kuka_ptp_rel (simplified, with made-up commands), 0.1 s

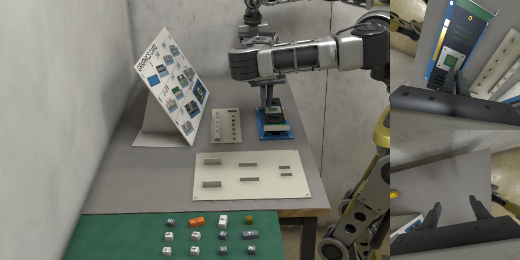R joints 94 32 -98 67 -85 85 -83, 560 -214 121, 0 0 -100, -88 -48 0, 67. L joints 84 29 -95 110 -99 84 -149, 383 70 65, 1 0 -100, 77 64 1, 7. Torso joints 435. Base. Camera -186 1391 722, 48 -75 -46, -86 -51 -7

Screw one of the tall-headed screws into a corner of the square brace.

L: GRIP(0.0)
